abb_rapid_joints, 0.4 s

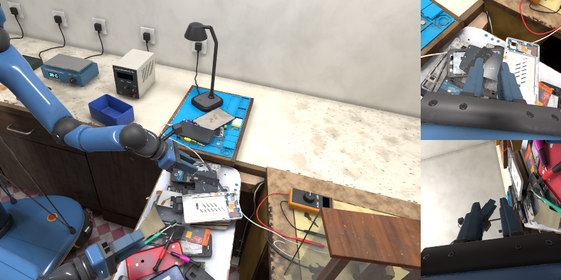R joints 9 28 73 84 -63 -166, 727 -118 135, 59 80 -2, -4 1 -100, 30. L joints -14 42 77 -32 -80 -144, 778 163 153, 67 37 -64, 47 -88 -2, 26. Torso joints 477. Camera 960 -459 838, -15 74 -66, 96 27 8
T_ROB_R: MoveAbsJ [9.0,27.8,72.7,83.6,-63.2,-165.8], vmax, fine, tool0;
T_ROB_R: g_MoveTo 30.1;
T_ROB_L: MoveAbsJ [-13.9,41.9,76.9,-31.9,-79.7,-144.0], vmax, fine, tool0;
T_ROB_L: g_MoveTo 26.2;
Set_torso [477.3];

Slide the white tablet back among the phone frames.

Stop;
